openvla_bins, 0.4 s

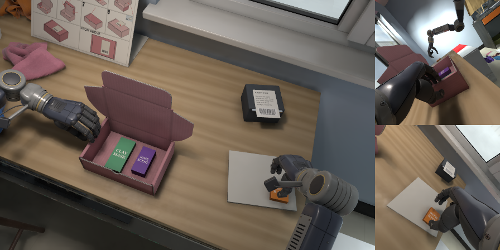R 245 153 790, -9 57 82, 3 -82 57, 52, tips 14 13 124, 24 80 125, 7 80 126, -10 40 66, -21 39 59. L -287 36 843, 44 65 62, -83 4 56, 23, tips 15 -28 124, 21 -66 125, 4 -66 125, -12 -67 121, -27 -68 109. Base. Camera 807, 8 -57 -82

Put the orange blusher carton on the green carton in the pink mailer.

146 130 133 127 143 152 138 128 128 128 128 128 128 128 128 128 128 128 128 128 128 128 128 128 128 128 128 128 56 128 128 128 127 128 128 127 127 128 128 128 128 128 128 128 128 128 128
